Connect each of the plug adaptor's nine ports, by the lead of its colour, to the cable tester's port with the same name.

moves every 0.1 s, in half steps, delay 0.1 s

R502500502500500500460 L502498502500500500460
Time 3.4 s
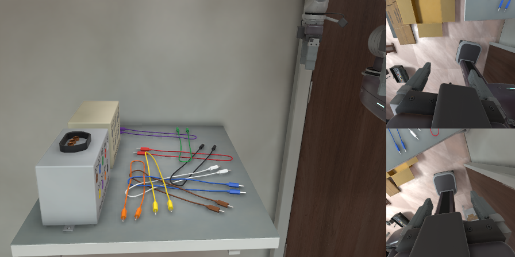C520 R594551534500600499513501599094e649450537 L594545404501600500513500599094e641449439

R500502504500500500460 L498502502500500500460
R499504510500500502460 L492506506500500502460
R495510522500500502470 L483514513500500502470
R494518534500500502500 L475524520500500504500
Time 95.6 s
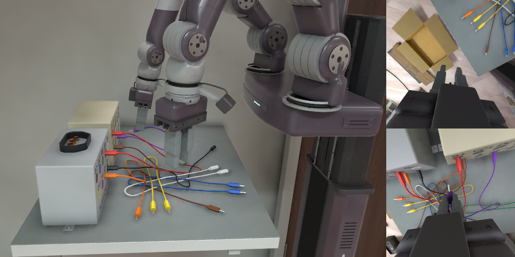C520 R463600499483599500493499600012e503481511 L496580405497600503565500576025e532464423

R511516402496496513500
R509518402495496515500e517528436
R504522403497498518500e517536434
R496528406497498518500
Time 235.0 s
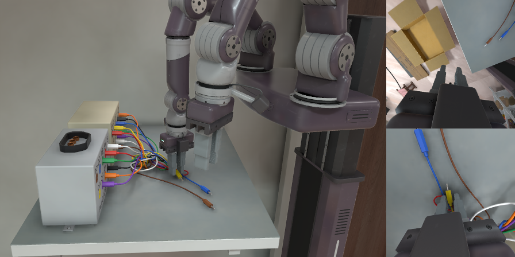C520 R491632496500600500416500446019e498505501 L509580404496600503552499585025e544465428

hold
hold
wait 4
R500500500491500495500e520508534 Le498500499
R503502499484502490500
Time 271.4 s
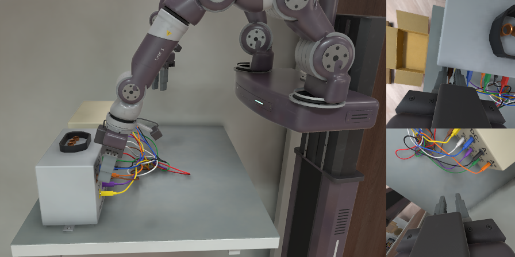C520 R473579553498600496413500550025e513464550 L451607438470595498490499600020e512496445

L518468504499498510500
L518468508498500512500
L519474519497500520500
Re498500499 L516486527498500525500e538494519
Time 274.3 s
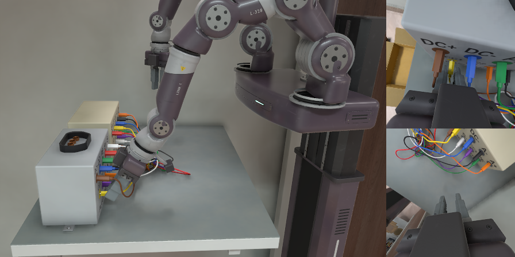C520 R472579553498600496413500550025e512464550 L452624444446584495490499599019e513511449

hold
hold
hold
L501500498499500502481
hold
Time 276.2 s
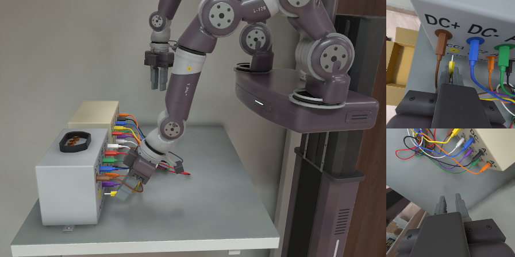C520 R472579553498600496413500549025e512464550 L459624445446584495491500600010e515510449

L517498499
L515498499
L515500501
L510500501
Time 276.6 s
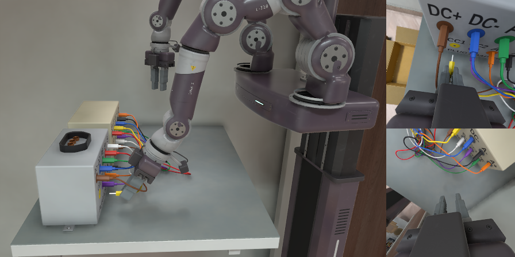C520 R472579553498600496413500550025e512464550 L462624445446584495491500600010e516509450

hold
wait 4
L504498499
hold
hold
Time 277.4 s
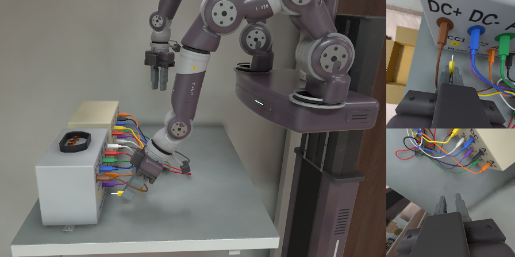C520 R472579553498600496413500550025e512464550 L462624445446584495491500600010e516509450

hold
L496498499
L489498496500498500500
L482498496
L478496497
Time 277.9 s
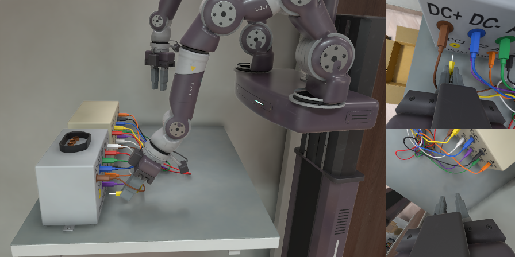C520 R472579553498600496413500550025e512464550 L460624445446584495490500599010e515510450

L480496497
L486498497
L491498497
L494498498
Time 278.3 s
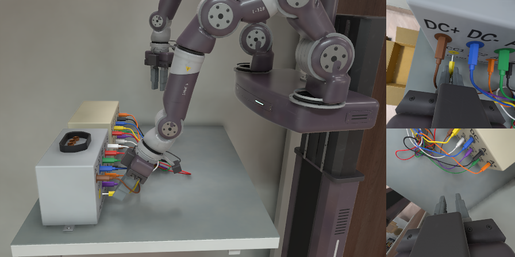C520 R472579553498600496413500550025e512464550 L456624444446584494490500599010e514510449

L494498498
L494498500
L494498500
L492498497
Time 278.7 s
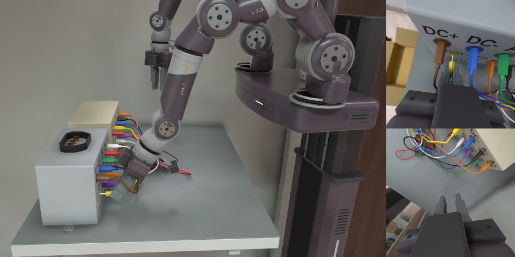C520 R472579553498600496413500550025e512464550 L455624444446584494490500599010e514511449

L488498498
L484498497
hold
hold
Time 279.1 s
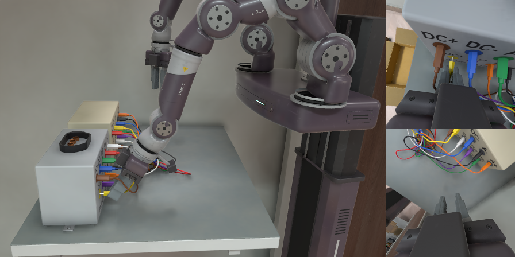C520 R472579553498600496413500549025e512464550 L453624444446584495490500599010e513511449

hold
hold
L496498499
L490498499
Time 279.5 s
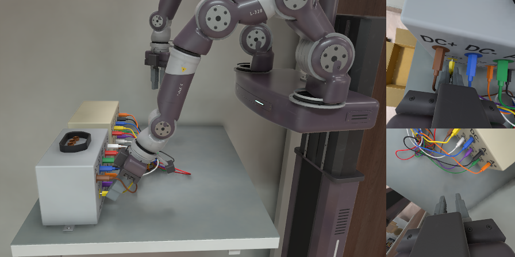C520 R472579553498600496413500550025e512464550 L452624444446584495490500599010e513511449

L486496497499500502500
L482496498
L478496497501500504500
L478494497
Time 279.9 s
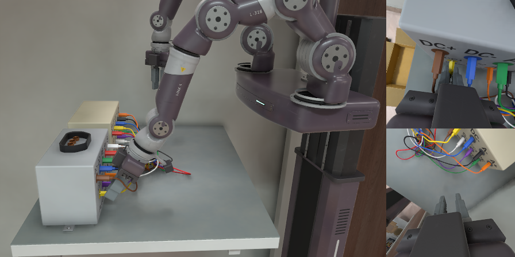C520 R473579553498600496413500549025e512464550 L451624444446584495490500599010e512512449

L476494496
L472492497498500506500
L470492496
hold
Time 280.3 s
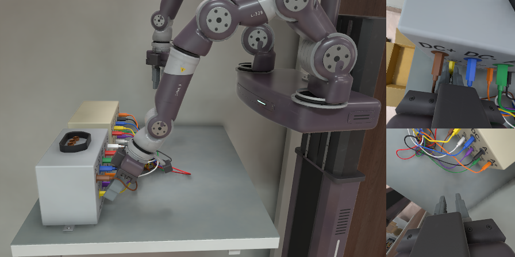C520 R473579553498600496413500549025e512464550 L451624444447584494490500600010e512513449

hold
L486496497501500504500
L499498497500500500510
L503500499500500500505
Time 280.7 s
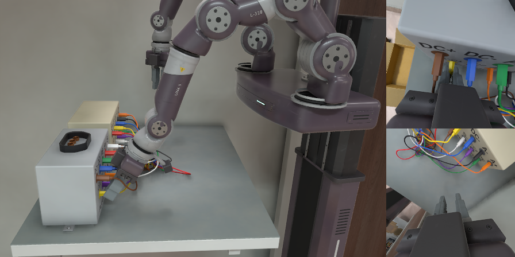C520 R472579553498600496413500550025e512464550 L450623444447585495491500600020e512512449

hold
hold
L508492501
L515480501499500502500
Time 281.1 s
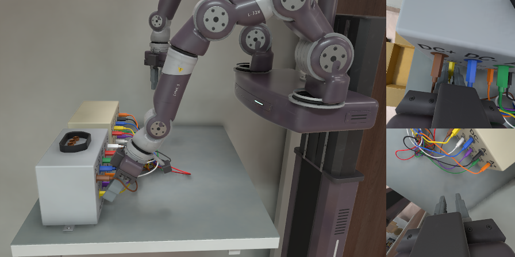C520 R472579553498600496413500550025e512464550 L451623444447585495491500600015e512511449

L523464501
L527450503
L528438503501500496500
L529424501501500490500
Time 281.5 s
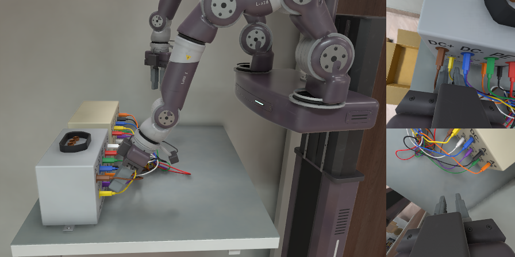C520 R472579553498600496413500550025e512464550 L456614445447585495491500600015e517501450

L528420499503500484500
L523436495503500484500
Re500500500 L520456490501500484500e500450494
Re502500501 L517466487501500485500e484450492
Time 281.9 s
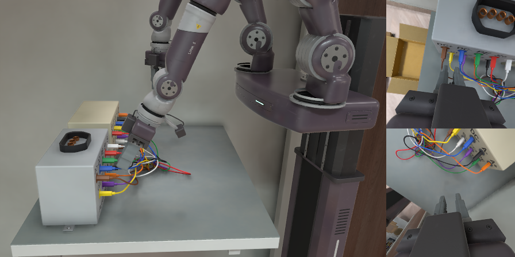C520 R472579553498600496413500550025e512464550 L461600444456590496491500600015e522488449

L515466486501498485500
L517468487501500485509
L518470485501500485500
L519478481502500488500
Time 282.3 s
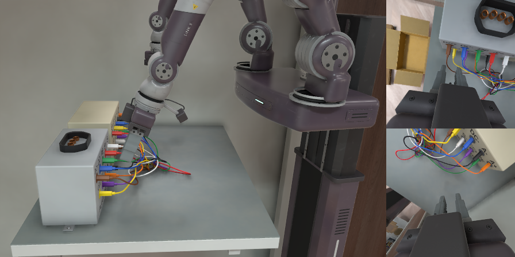C520 R472579553498600496413500549025e512464550 L464593441466594497490500600024e522480447

L520482479502500488500
L518480479500500487500
L516480478500500487500
L520480471501500484500
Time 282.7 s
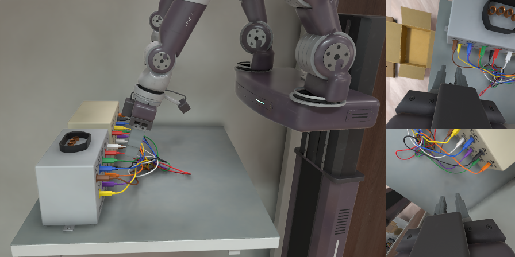C520 R472579553498600496413500550025e512464550 L467589437474597498491500600024e524477445

L524480466503500480500
L518484470501500484500
L511492479499500489500
L506498489
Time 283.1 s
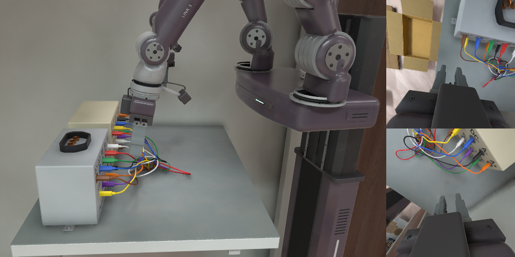C520 R472579553498600496413500550025e512464550 L471586431486599499491500600024e524476442

hold
hold
hold
hold
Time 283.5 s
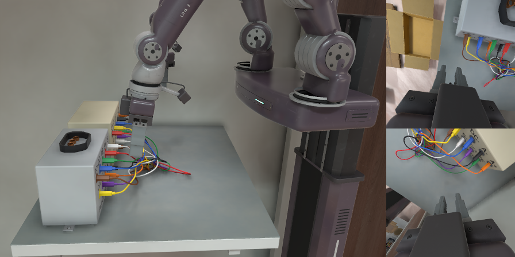C520 R472579553498600496413500550025e512464550 L471587430486599498491500600024e524476441

hold
L503498499
hold
hold
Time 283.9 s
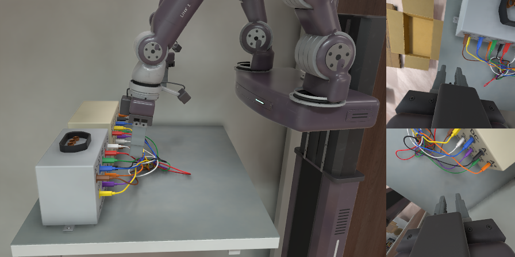C520 R472579553498600496413500550025e512464550 L471586430486599498491500600024e524476441

done
